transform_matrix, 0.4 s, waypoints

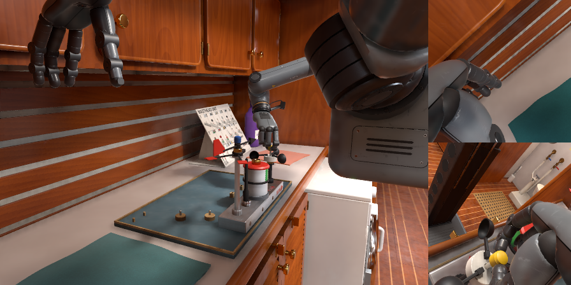R 393 -341 159, -2 5 -100, -55 83 5, 4, tips 17 30 107, 25 57 109, 6 45 64, -14 43 56. L 429 335 398, 0 0 -100, -100 0 0, 96, tips 17 13 122, 29 -106 123, 6 -107 125, -18 -107 121. Base. Camera 48 630 390, 49 -85 -20, -87 -50 -1
right matrix: -0.834 -0.552 -0.024 0.393 -0.552 0.832 0.050 -0.341 -0.008 0.054 -0.998 0.159; gripper: 0.004; thumb: 0.017 0.030 0.107; index: 0.025 0.057 0.109; middle: 0.006 0.045 0.064; ring: -0.014 0.043 0.056
left matrix: -0.001 -1.000 0.005 0.429 -1.000 0.001 -0.003 0.335 0.003 -0.005 -1.000 0.398; gripper: 0.096; thumb: 0.017 0.013 0.122; index: 0.029 -0.106 0.123; middle: 0.006 -0.107 0.125; ring: -0.018 -0.107 0.121
base: 0.000 0.000 0.000

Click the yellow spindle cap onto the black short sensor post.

right matrix: -0.834 -0.552 -0.024 0.393 -0.552 0.832 0.050 -0.341 -0.008 0.054 -0.998 0.156; gripper: 0.000; thumb: 0.018 0.038 0.104; index: 0.024 0.049 0.104; ring: -0.013 0.043 0.056
